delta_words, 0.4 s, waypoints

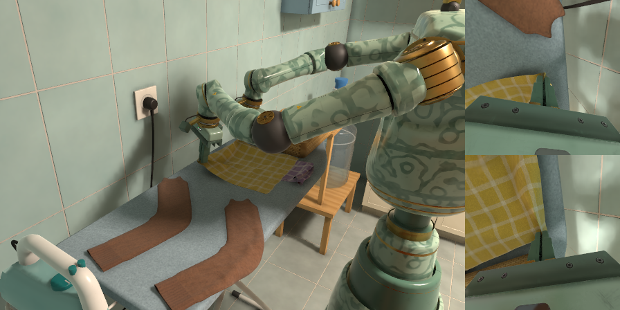R 42 489 1149, -22 97 9, -81 -24 53, 2. L -77 489 970, -12 99 11, -52 -16 84, 2. Base. Camera 1416, 1 44 90, 100 -3 0

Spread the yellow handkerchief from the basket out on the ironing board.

R left 31 down 31 away 21 tipaway 1 tipleft 2 open 14 L left 33 down 31 away 21 tipaway 1 tipleft 1 open 14 B500500500
